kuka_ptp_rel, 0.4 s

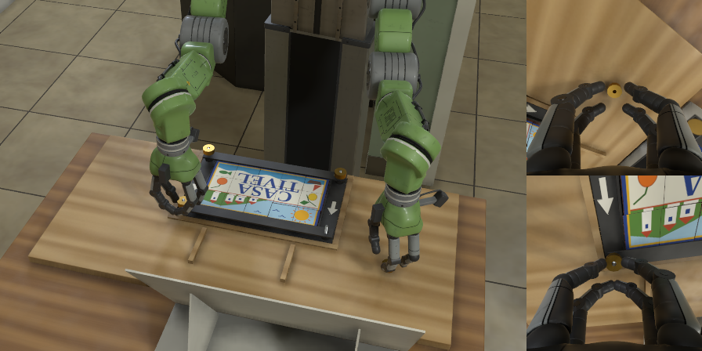R joints -13 10 27 69 130 135 53, 534 -94 54, 0 0 -100, 0 100 0, 18, tips 17 -17 146, 18 17 146, -18 5 142, -18 -6 142. L joints 17 9 28 71 128 138 -33, 518 331 59, 0 0 -100, 81 59 0, 26, tips 18 21 146, 18 -21 147, -18 -21 147, -18 21 147. Torso joints 808. Base. Camera 1394 403 1004, -70 -26 -66, -35 94 1

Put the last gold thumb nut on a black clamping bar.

R: PTP_REL {A1 0.01, A2 0.53, A3 -0.47, A4 -0.05, A5 -0.54, A6 0.35, A7 4.27}
R: GRIP(3.1)
R: SET_thumb({thumb_x -0.1, thumb_y 2.1, thumb_z -2.0})
R: SET_index({index_x 0.0, index_y -3.0, index_z -3.0})
R: SET_middle({middle_x 0.0, middle_y -3.4, middle_z -3.2})
R: SET_ring({ring_x 0.0, ring_y 3.4, ring_z -3.2})
L: PTP_REL {A1 0.02, A2 0.86, A3 -2.26, A4 -0.39, A5 2.27, A6 -3.23, A7 2.25}
L: GRIP(1.7)
L: SET_thumb({thumb_x 0.0, thumb_y -12.7, thumb_z -4.0})
L: SET_index({index_x 0.0, index_y 17.8, index_z -7.0})
L: SET_middle({middle_x 0.0, middle_y 17.1, middle_z -7.0})
L: SET_ring({ring_x 0.0, ring_y -17.9, ring_z -7.0})
